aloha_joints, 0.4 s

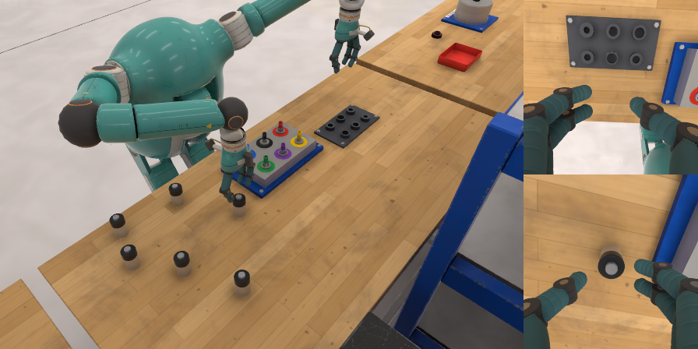R joints 125 64 -90 104 108 -82 -43, 490 -146 955, -1 0 -100, -29 96 1, 50, tips 0 -34 145, 12 33 147, -12 33 147. L joints 131 101 -85 108 -67 104 -52, 419 374 1071, -1 0 -100, 3 -100 0, 40, tips 0 29 145, 12 -28 147, -12 -27 146. Torso joints 408. Base. Camera 1052 -603 1700, -52 50 -70, 71 71 -2
[2.292, 1.764, -1.480, 1.880, -1.162, 1.806, -0.903, 0.31, 0.000, 0.029, 0.145, 0.012, -0.028, 0.147, -0.012, -0.027, 0.146, 2.182, 1.125, -1.575, 1.813, 1.885, -1.440, -0.755, 0.40, 0.000, -0.034, 0.145, 0.012, 0.033, 0.147, -0.012, 0.033, 0.147, 0.408, 0.000, 0.000, 0.000]

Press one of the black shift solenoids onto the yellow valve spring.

[2.292, 1.764, -1.480, 1.880, -1.162, 1.807, -0.903, 0.32, 0.000, 0.029, 0.145, 0.012, -0.028, 0.147, -0.012, -0.027, 0.146, 2.118, 1.105, -1.591, 1.823, 1.825, -1.383, -0.739, 0.27, 0.000, -0.024, 0.144, 0.012, 0.023, 0.145, -0.012, 0.025, 0.146, 0.408, 0.000, 0.000, 0.000]
